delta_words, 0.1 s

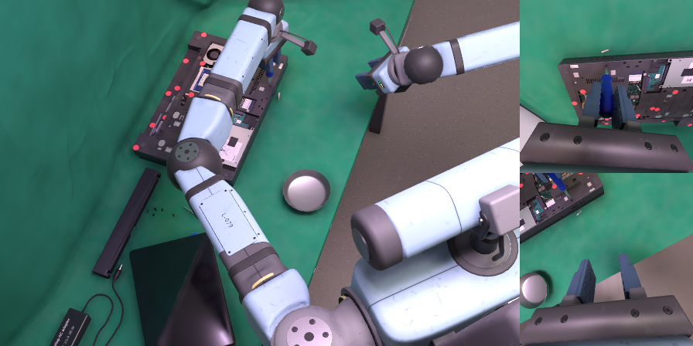R 182 1317 972, -51 74 44, 65 0 76, 36. L -40 1355 1046, 0 100 0, -58 0 -82, 19. Camera 2236, -4 87 49, 100 4 0

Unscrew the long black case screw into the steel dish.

R right 0 L down 5 cw 4 close 18
